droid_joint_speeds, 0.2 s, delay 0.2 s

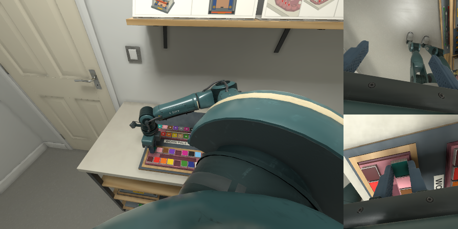R joints 53 63 -78 106 -111 75 14, 388 -303 38, -3 1 -100, 51 -86 -3, 27. L joints -5 120 15 118 121 -83 32, 347 350 356, 0 0 -100, 0 -100 0, 110. Torso joints 495. Base. Head -52 41. Camera 81 -66 590, 47 -59 -66, -78 -62 0

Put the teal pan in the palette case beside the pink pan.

[0.00, -0.01, 0.00, -0.02, 0.00, 0.01, 0.00, 0.62, 0.00, 0.00, 0.00, 0.00, 0.00, 0.00, 0.00, 0.00, 0.000, 0.000, 0.000, 0.00, 0.00, 0.00]
